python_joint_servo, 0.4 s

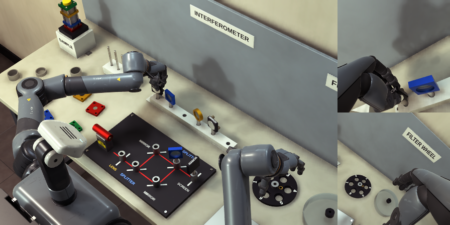R joints 19 88 23 121 88 -96 35, 479 -372 1178, 0 0 -100, 100 0 0, 96, tips 17 -13 122, 29 106 123, 6 107 125, -18 107 121. L joints 62 73 -61 102 56 -66 62, 675 298 961, 1 0 -100, -98 -21 -1, 7, tips 16 -35 123, 24 -58 125, 6 -59 124, -13 -40 63. Torso joints 590. Base. Camera -306 -864 2424, 45 52 -73, 70 -71 -8
right.servo_j([0.328, 1.536, 0.396, 2.111, 1.538, -1.667, 0.610])
right.gripper.move(0.096)
right.move_thumb(0.017, -0.013, 0.122)
right.move_index(0.029, 0.106, 0.123)
right.move_middle(0.006, 0.107, 0.125)
right.move_ring(-0.018, 0.107, 0.121)
left.servo_j([1.078, 1.275, -1.058, 1.776, 0.980, -1.155, 1.077])
left.gripper.move(0.007)
left.move_thumb(0.016, -0.035, 0.123)
left.move_index(0.024, -0.058, 0.125)
left.move_middle(0.006, -0.059, 0.124)
left.move_ring(-0.013, -0.040, 0.063)
torso.move(0.590)
base.move(0.000, 0.000, 0.000)

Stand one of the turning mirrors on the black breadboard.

right.servo_j([0.325, 1.534, 0.402, 2.112, 1.537, -1.670, 0.609])
left.servo_j([1.114, 1.294, -1.026, 1.784, 1.036, -1.201, 1.038])
left.gripper.move(0.000)
left.move_thumb(0.021, -0.070, 0.106)
left.move_index(0.022, -0.039, 0.117)
left.move_middle(0.006, -0.044, 0.116)
left.move_ring(-0.013, -0.040, 0.059)
